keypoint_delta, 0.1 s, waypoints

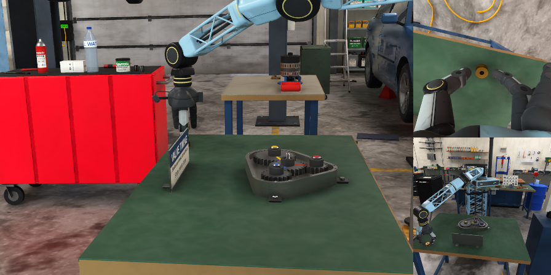R -84 416 1714, 0 100 1, -2 -1 100, 44, tips 0 -36 176, 30 124 157, 0 31 178, -30 125 157. Camera 446, -1 24 97, 100 3 0

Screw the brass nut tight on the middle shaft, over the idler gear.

R499506500500499504501500493t500502500i500501500m500499500r500499500
